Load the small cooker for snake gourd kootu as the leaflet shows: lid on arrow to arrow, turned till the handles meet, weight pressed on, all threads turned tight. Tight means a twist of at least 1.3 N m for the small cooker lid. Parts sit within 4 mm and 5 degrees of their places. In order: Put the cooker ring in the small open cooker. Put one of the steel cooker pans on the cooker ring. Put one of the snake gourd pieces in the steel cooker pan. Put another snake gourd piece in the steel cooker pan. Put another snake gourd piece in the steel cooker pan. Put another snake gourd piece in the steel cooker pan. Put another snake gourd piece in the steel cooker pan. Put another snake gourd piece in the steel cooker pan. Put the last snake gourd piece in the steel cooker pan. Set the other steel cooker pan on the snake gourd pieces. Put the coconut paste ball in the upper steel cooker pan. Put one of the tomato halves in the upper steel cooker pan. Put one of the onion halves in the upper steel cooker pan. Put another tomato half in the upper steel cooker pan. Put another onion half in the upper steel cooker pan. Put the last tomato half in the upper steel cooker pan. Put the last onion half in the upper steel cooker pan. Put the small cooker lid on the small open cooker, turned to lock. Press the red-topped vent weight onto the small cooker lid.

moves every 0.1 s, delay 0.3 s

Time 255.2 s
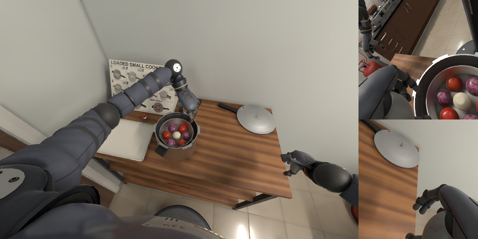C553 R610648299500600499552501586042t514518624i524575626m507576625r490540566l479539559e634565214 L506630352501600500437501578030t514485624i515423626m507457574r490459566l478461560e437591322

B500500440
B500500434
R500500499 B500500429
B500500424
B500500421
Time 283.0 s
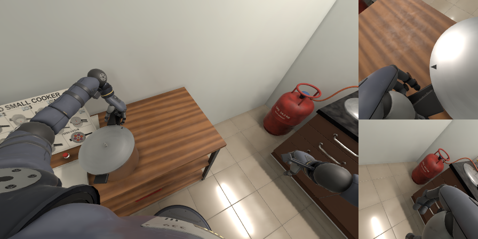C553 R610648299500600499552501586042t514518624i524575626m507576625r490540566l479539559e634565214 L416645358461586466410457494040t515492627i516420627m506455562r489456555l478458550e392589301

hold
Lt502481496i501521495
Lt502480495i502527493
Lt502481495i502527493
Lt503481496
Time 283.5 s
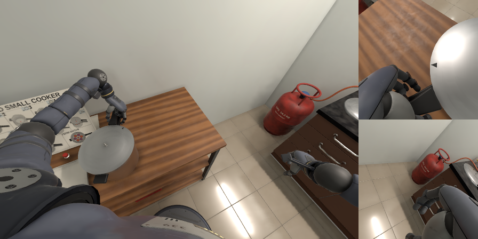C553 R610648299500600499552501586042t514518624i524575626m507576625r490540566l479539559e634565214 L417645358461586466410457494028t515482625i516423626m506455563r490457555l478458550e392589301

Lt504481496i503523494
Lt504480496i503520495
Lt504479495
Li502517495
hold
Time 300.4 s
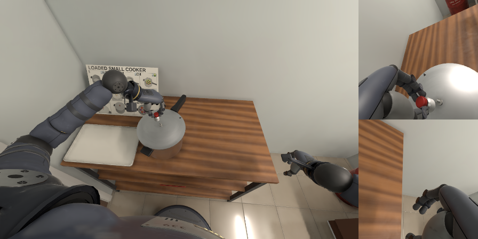C553 R610648299500600499552501586042t514518624i524575626m507576625r490540566l479539559e633565214 L474619348500600501410500457013t516470624i523441625m506442626r490457556l478458551e391596294

hold
hold
L501501500502500499500
L501503500503500498500t499482494m499511494
L500505500504500499500
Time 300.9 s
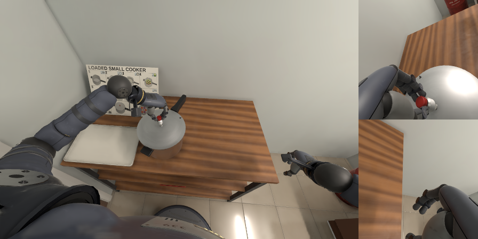C553 R610648299500600499552501586042t514518624i524575626m507576625r490540566l479539559e634565214 L476622346500600501410500457013t516470624i523441625m506442626r490457556l478458551e392597294

L500506500503500499500
L500506500
L500505500
L500503500
hold
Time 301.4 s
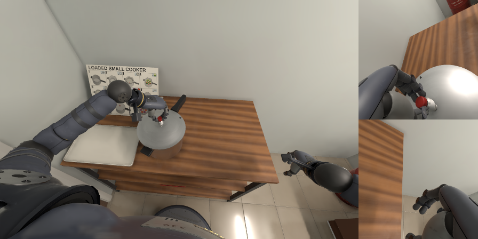C553 R610648299500600499552501586042t514518624i524575626m507576625r490540566l479539559e634565214 L476624346502600505410504457013t515470624i523441625m505442625r490457556l478458551e391598291

hold
L500503499t500480493
L500506500t500479493i499508497m500512494
L500508500
L500507500
L499507499
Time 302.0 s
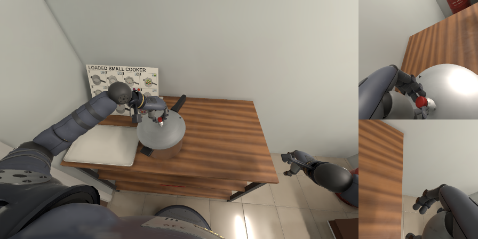C553 R610648299500600499552501586042t514518624i524575626m507576625r490540566l479539559e634565214 L476626346502600505410504457013t515469624i523441625m505442625r490457556l478458551e390599290

L499509499
L499512499
L499514499
L499515499t503478493i498509497m500510496
L498517499
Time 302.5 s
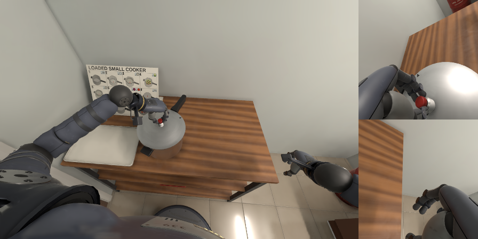C553 R610648300500600499552501586042t514518624i524575626m507576625r490540566l479539559e634565215 L476629347503600506410505457013t515470624i524441625m506442625r490457556l478458551e390599290

hold
L498516498
L499512498
L499507499
L500503499
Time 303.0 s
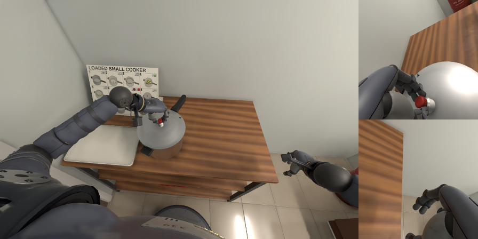C553 R610648300500600499552500586042t514518624i524575626m507576625r490540566l479539559e633565215 L476629348503600508410506457013t515470624i523441625m507442624r490457556l478458551e390600290

L500500499
hold
hold
Lt502481494i499508497m499510496
L501500499t501485496i499506498m499507497
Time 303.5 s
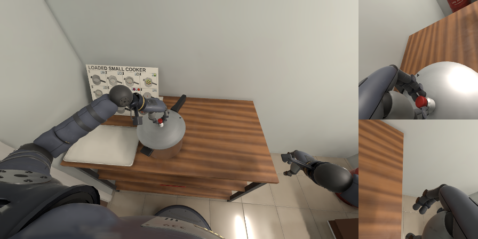C553 R610648299500600499552501586042t514518624i524575626m507576625r490540566l479539559e634565214 L476629347502600506410505457013t515470624i524441625m507442625r490457556l478458551e390599290

L501499499t501489497i499504499m499506498
L500498499t501491497i499503499m500505498
L500496499t501492498i499502499m500504498r500500501
L500495499t500494498m500504498l501501501
L501494499t500495499i500502499r500501502l501501502
L500494499t500496499m500504499r500501503l501501503
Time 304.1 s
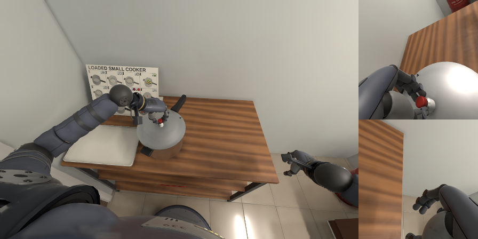C553 R610647299500600499552501586042t514518624i524575626m507576625r490540566l479539559e634565214 L476628346502600505410504457014t515470624i524440625m506441625r490457556l478458551e390599290

Li500501500r500501503
Lr500501503l500501503
Lt501497499m500503498
Lr500501502
Lt500498500m500502499r500500501
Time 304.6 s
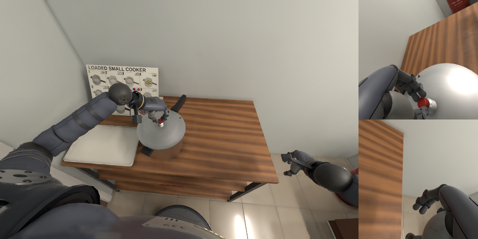C553 R610648299500600499552501586042t514518624i524575626m507576625r490540566l479539559e634565214 L476627346502600505410504457014t515470624i524441625m507441626r490459560l478460555e390599290

Lt500499500m500501500r500500499
Lt500501500i500499500m500499500l500500499
Lt500502500i500498500m500498500
Lt500504500i500496500m500497500
L500500500t500505500i500495500m500496500
Li500492500m500491500r500500502l501500502
Lm500493500r500500503l501500504
Lr500499503
Lr500500502l500500502
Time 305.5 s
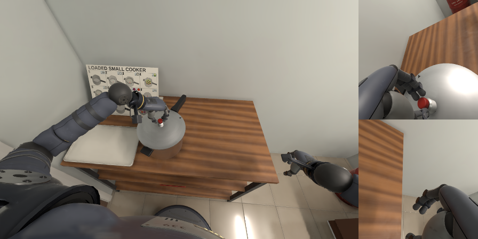C553 R610648299500600499552501586042t514518624i524575626m507576625r490540566l479539559e634565214 L476627346502600505410504457023t515475624i524436625m507436626r490459560l478460555e390599290

L500499500t500503500i500496500m500497499r500500502l500500501
L500495500t500510500i500490500m500490499
L501488499l501500501
L504478498r500501501
L510470495
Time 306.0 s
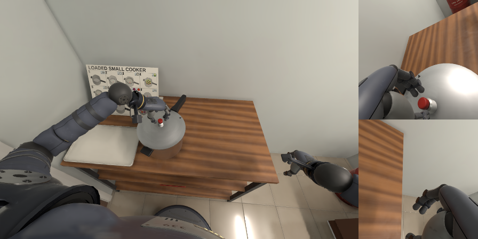C553 R610648299500600499552501586042t514518624i524575626m507576625r490540566l479539559e634565214 L476626346502600505410504457033t515477624i524429625m507429625r490459564l478461559e390599290

L524473487
L537480480
L542484478
L543484478
L541485478
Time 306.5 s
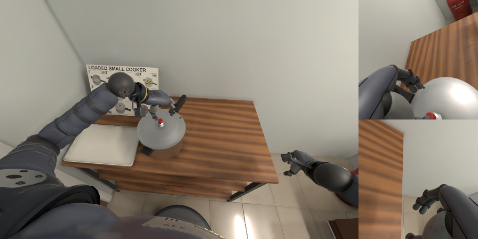C553 R610647299500600499552501586042t514518624i524575626m507576625r490540566l479539559e634565214 L484614342502600505410504457050t515486624i524421625m507420625r490460566l479461559e394597296

L537486480
L531489483
L525491486
L516494491
L509496495
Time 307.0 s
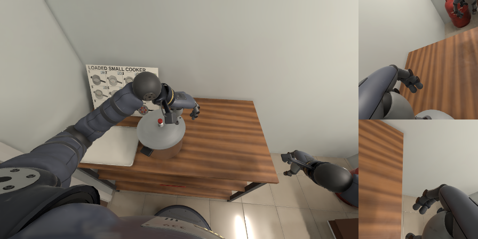C553 R610648299500600499552501586042t514518624i524575626m507576625r490540566l479539559e633565214 L506606330502600505410504457050t515486624i524421625m507420625r490460566l479461559e417602309

L504499498
hold
hold
hold
hold
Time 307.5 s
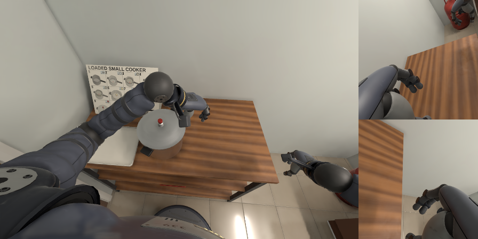C553 R610648299500600499552501586042t514518624i524575626m507576625r490540566l479539559e634565214 L512604328502600505410504457050t515486624i524421625m507420625r490460566l479461559e423602311

hold
hold
hold
hold
hold
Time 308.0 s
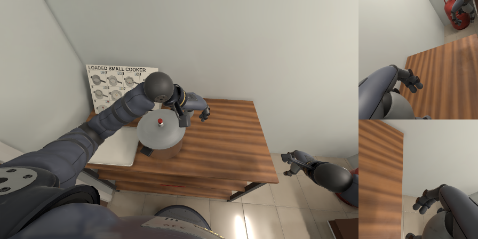C553 R610648299500600499552501586042t514518624i524575626m507576625r490540566l479539559e634565214 L512604328502600505410504457050t515486624i524421625m507420625r490460566l479461559e423602311

hold
hold
hold
hold
hold
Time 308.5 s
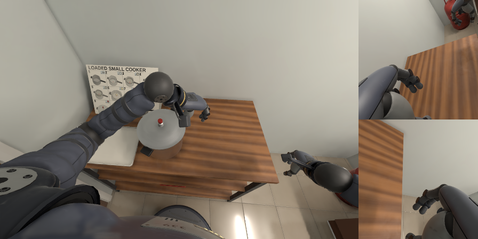C553 R610648299500600499552501586042t514518624i524575626m507576625r490540566l479539559e634565214 L512604328502600505410504457050t515486624i524421625m507420625r490460566l479461559e423602311

done
